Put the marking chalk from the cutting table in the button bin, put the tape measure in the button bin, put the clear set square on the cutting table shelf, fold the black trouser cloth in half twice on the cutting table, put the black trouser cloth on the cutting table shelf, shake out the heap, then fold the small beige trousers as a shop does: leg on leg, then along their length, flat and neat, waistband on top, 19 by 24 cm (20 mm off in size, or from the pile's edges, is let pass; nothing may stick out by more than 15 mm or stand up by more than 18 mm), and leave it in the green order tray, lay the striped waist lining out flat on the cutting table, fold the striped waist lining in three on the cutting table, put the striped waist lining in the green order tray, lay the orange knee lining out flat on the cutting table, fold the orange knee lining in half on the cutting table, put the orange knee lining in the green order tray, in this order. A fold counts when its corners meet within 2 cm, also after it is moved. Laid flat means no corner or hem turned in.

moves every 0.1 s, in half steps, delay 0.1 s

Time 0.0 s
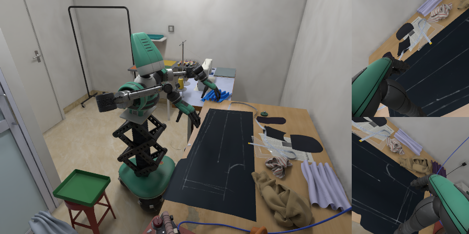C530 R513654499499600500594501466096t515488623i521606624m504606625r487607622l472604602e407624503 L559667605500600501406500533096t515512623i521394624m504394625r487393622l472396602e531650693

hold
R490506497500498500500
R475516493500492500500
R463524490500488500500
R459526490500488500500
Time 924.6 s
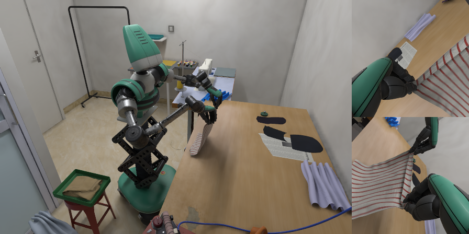C530 R545667519533594495552486584000t516542623i522551626m505545624r487547621l472549610e448658472 L564667571509599495414510550000t517454625i521445627m504456624r487453622l473451609e528657662

R531532489497504494500 L531532489500498500500e499504494
R531532489497504494500 L531532491
R531532489497506494500t503527486 L531532491500498498500
R529534489496506496500 L531534491500496498500
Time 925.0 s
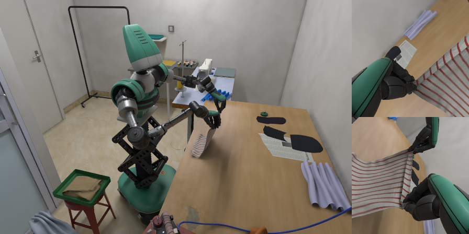C530 R553674517537593493554485583000t516543623i522551626m505545624r487547621l472549610e450660474 L571674568508600495413510549000t517454625i521445627m504456624r487453622l473451609e527659661

R529532489496504496500 L531534489
R531532489497504494500 L531534489
R531530489497506494500 L531532491500498498500
R523526492 L525526493
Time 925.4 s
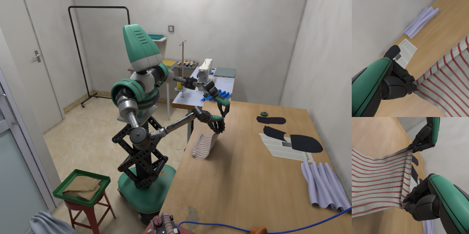C530 R558680515538592490556486582000t516543623i522551626m505545624r487547621l472549610e452663476 L577680566509599495413510547000t517454625i521445627m504456624r487453622l473451609e527661658

R515518494498502496500 L520520496
R510510497
L504504500
R500500498
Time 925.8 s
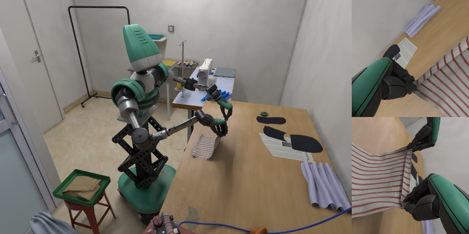C530 R563686513541590487557485581000t516543623i522551626m505544624r487547621l472549610e453665478 L582685565509599495412510547000t517454625i521445627m504456624r487453622l473451609e527662656

hold
hold
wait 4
R506506497498502500500 L506506499500498500500
R514512495 L512514497
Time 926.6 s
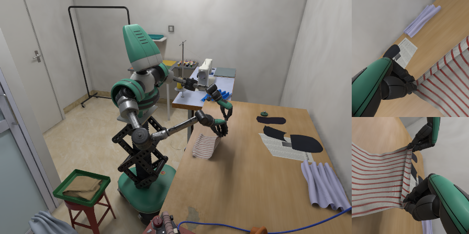C530 R563686513541590487557485581000t516543623i522551626m505544624r487547621l472549610e453665478 L582685565510599495412511547000t517454625i521445627m504456624r487453622l473451609e527662656

R521522492498502498500 L521524492
R527528489498502496500 L529530491500498498500
R529532489498504496500 L531532491
R529532489498504496500 L529532491498498496500
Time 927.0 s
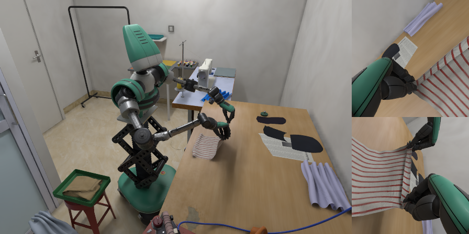C530 R568691511542589485558486580000t516543623i522551626m505544624r487547621l472549610e455666480 L587691563510599495412511545000t517454625i521445627m504456624r487453622l473451609e527663654

R531532489498504496500 L529532491
R531532489498502496500 L531532491500498496500
R531532489498502496500 L531532491
R529532489498504496500 L531534491500496498500
